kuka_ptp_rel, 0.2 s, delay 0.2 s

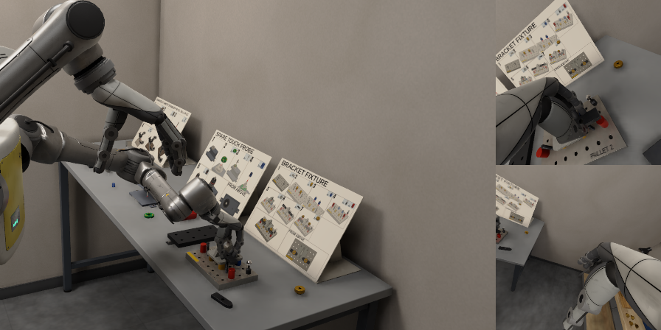R joints 12 109 37 103 -72 96 -153, 400 -397 541, 0 0 -100, 100 0 0, 104, tips 9 -10 133, 25 112 135, 7 113 135, -11 113 131. L joints 59 40 -69 106 32 -94 99, 680 131 86, 0 -1 -100, -91 -41 0, 17, tips 15 -32 134, 26 -65 136, 7 -66 135, -11 -46 60. Torso joints 769. Base. Camera 380 -1228 815, 23 92 -31, 97 -22 7

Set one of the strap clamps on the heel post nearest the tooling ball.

L: PTP_REL {A1 -0.21, A2 -0.08, A3 -0.13, A4 -0.13, A5 -0.26, A6 0.18, A7 0.05}
L: GRIP(2.5)
